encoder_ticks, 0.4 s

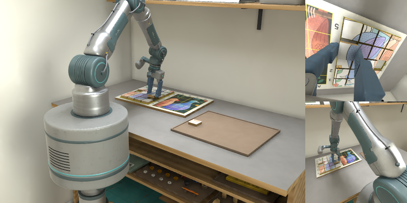R joints -5 45 97 20 38 -7, 610 102 58, 0 21 -98, 7 97 21, 46. Torso joints 211. Base. Camera -933 -968 652, 78 53 -33, 56 -83 0
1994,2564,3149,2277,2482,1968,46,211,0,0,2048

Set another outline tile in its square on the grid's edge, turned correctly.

1997,2572,3147,2288,2480,1949,40,211,0,0,2048
